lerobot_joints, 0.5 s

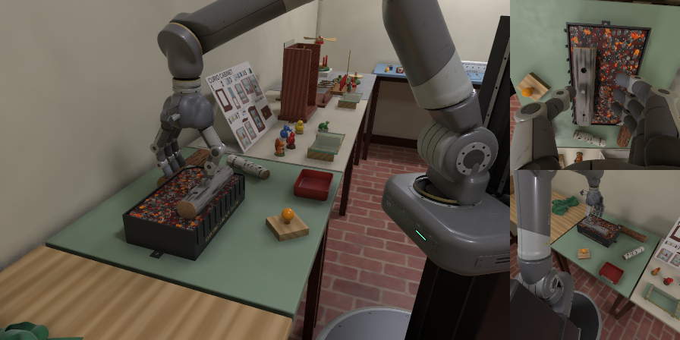R joints 7 25 -13 92 -15 75 -11, 605 -167 167, 0 -1 -100, 86 -52 1, 66, tips 0 -46 176, 30 43 178, 0 43 178, -30 44 178. Torso joints 624. Base. Camera 618 625 528, -18 -89 -43, -98 19 2
{"j1.pos": 6.9, "j2.pos": 25.4, "j3.pos": -13.1, "j4.pos": 91.6, "j5.pos": -15.3, "j6.pos": 74.6, "j7.pos": -11.0, "grip.pos": 44, "thumb_x.pos": 0.0, "thumb_y.pos": -46.1, "thumb_z.pos": 175.7, "index_x.pos": 30.3, "index_y.pos": 43.5, "index_z.pos": 178.4, "middle_x.pos": 0.0, "middle_y.pos": 43.4, "middle_z.pos": 178.1, "ring_x.pos": -30.3, "ring_y.pos": 43.8, "ring_z.pos": 178.2, "t1.pos": 623.6, "forward.pos": 0.0, "left.pos": 0.0, "turn_left.pos": 0.0}

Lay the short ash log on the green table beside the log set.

{"j1.pos": 3.8, "j2.pos": 26.6, "j3.pos": -11.8, "j4.pos": 97.6, "j5.pos": -12.2, "j6.pos": 66.1, "j7.pos": -4.6, "grip.pos": 44, "thumb_x.pos": 0.0, "thumb_y.pos": -46.7, "thumb_z.pos": 175.8, "index_x.pos": 30.3, "index_y.pos": 43.8, "index_z.pos": 178.4, "middle_x.pos": 0.0, "middle_y.pos": 43.8, "middle_z.pos": 178.2, "ring_x.pos": -30.3, "ring_y.pos": 43.7, "ring_z.pos": 178.2, "t1.pos": 623.7, "forward.pos": 0.0, "left.pos": 0.0, "turn_left.pos": 0.0}
